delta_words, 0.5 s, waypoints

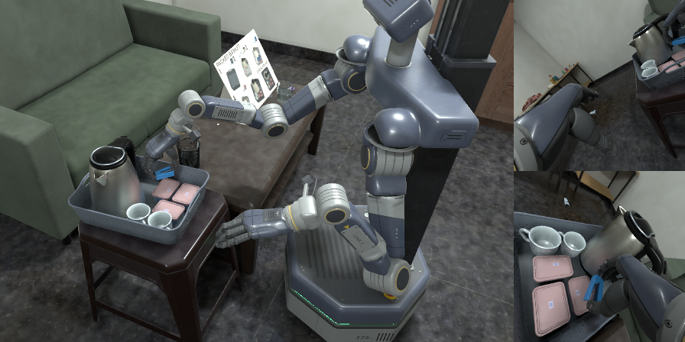R -265 871 1027, 0 100 0, -90 0 -44, 48, tips 15 14 125, 24 77 125, 6 76 125, -10 42 58, -22 41 52. L -6 777 667, -41 91 -1, 91 41 1, 96, tips 15 12 123, 21 -106 124, 4 -106 125, -13 -107 122, -28 -104 102. Base. Camera 1477, 2 64 77, 100 -3 0

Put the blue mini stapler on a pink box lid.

R down 47 near 1 cw 1 close 15t500507500i501497500m500496499r500499500l500500500 L right 0 B500500500
